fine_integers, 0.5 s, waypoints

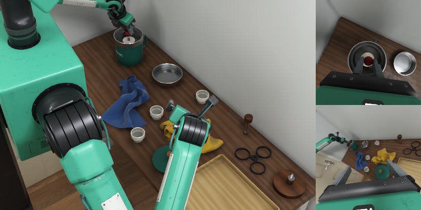R 451 -144 355, 40 75 -54, 64 -64 -43, 110. L 580 576 160, 35 15 -92, 38 -92 -1, 27. Base. Camera -89 -986 1386, 33 63 -71, 88 -47 -1
45108,-14414,35460,-21860,-6226,-8646,11000,58003,57560,16005,-29464,-5843,-5797,2684,0,0,0

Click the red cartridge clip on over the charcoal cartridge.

45119,-14407,35454,-21850,-6222,-8652,11000,57921,57621,13563,-29460,-5839,-5824,1716,5,-9,-1
